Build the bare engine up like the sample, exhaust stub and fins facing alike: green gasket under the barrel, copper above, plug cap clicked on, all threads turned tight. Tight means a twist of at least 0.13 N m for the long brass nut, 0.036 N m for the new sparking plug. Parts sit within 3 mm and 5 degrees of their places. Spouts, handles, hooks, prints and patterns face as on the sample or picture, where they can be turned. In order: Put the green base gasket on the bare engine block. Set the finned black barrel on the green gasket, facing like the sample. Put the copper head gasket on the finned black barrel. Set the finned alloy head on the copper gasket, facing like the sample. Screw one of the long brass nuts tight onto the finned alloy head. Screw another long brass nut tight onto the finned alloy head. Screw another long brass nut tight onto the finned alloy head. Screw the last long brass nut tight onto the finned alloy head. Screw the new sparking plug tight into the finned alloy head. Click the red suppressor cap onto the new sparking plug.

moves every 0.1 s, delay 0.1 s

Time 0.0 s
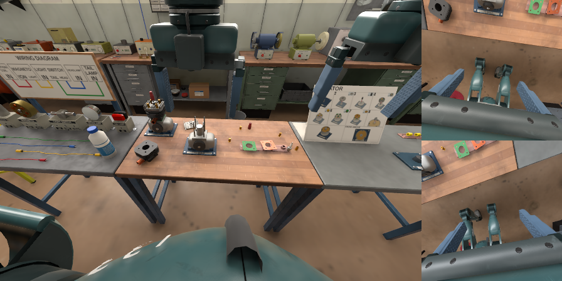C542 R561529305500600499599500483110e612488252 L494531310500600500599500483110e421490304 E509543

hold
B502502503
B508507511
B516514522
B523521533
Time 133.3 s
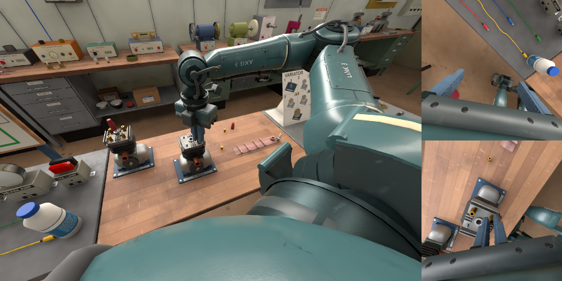C545 R490578334501600499580498440010e564515342 L366557238500600500563499578110e381522167 E460545

R500500500500558499500
R500500500501558499500
R500500500501559500500e500495499
R500500500500558500500
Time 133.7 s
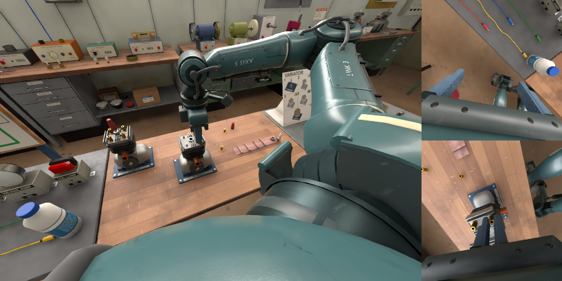C545 R490578334501600499510499400010e564514342 L366557238500600500563499578110e381522167 E460545

R500500500500558500500
R500500500500558499500e499495499
R500500500500558499500
R500500500500559499500
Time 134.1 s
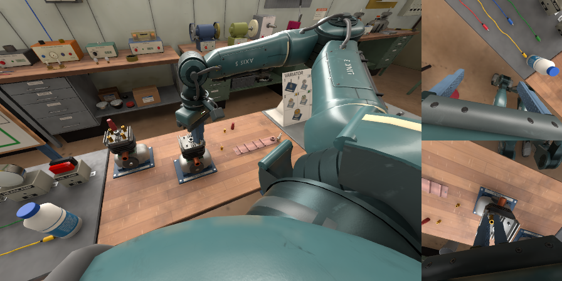C545 R490579334501600499433500426010e564512342 L366557238500600500563499578110e381522167 E460545

R500500500500558500500e499494498
R500500500501558499500
R500500500501558499500
R500500500500557500500
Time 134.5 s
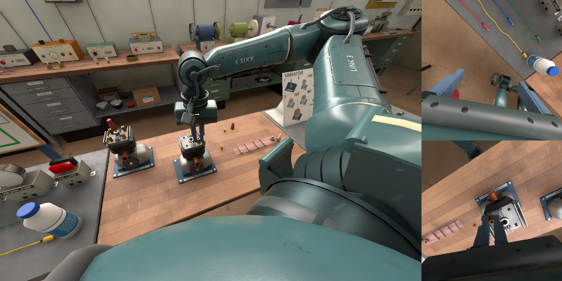C545 R490579334501600499400501500010e563510341 L366557238500600500563499578110e381522167 E460545

R500500500500549500500e500495498
R500500500500538500500
R500500500500523499500
hold
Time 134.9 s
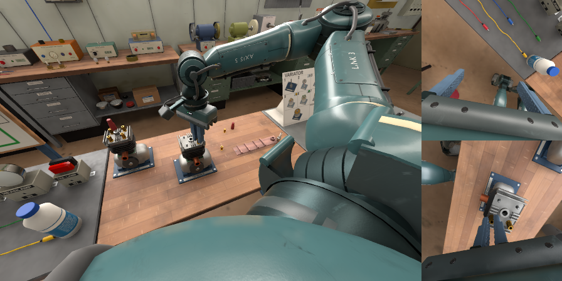C545 R490578334501600499423501563010e563508340 L366557238500600500563499578110e381522167 E460545

R500500500500502500500
hold
R500500500500502500500
R500500500500508500500
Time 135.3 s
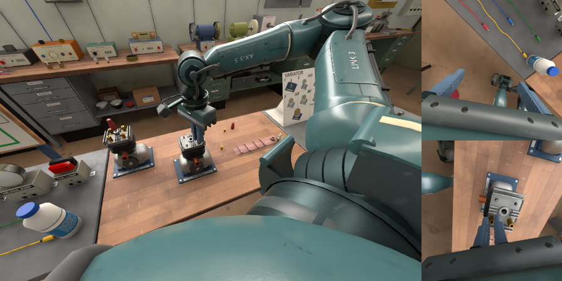C545 R490578334501600499428501569010e563508340 L366556238500600500563499578110e381522167 E460545

R500500500500515500500
R500500500500519500500
R500500500500519500500
R500500500500513500500
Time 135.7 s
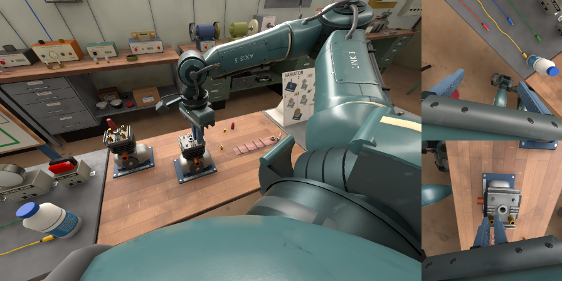C545 R490578334501600499443501582010e563508340 L366557238500600500563499578110e381522167 E460545

hold
hold
R500500500500501500510
hold
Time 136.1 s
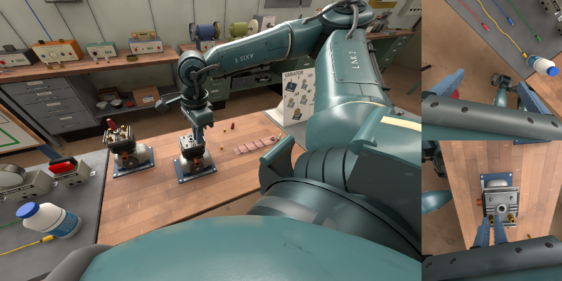C545 R490578334501600499450501587011e563508340 L366557238500600500563499578110e381522167 E460545

R500500500500500500500
hold
R500499500
R500494500500499500500
R501488502500497500500
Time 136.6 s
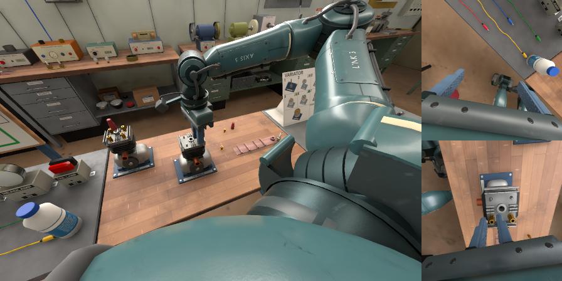C545 R490578334501600499450501587020e563508340 L366557238500600500563499578110e381522167 E460545

R505487509500487500500
R510491518500477500500e512503497
R515502531500470500500e516510498
R520514541501467500503e519520499
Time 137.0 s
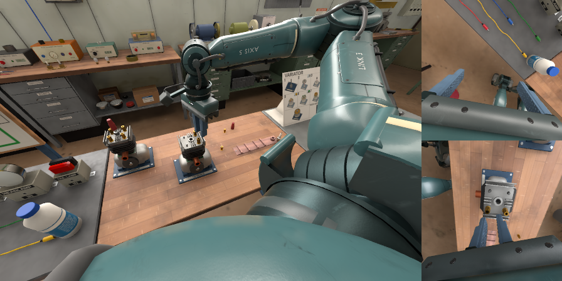C545 R493574339501600499432501573020e566508339 L366557238500600500563499578110e381522167 E460545

R523522547501465500500
R523523547501465500500
R523522547500465500500e513521499
R523522546501465500500e508519500
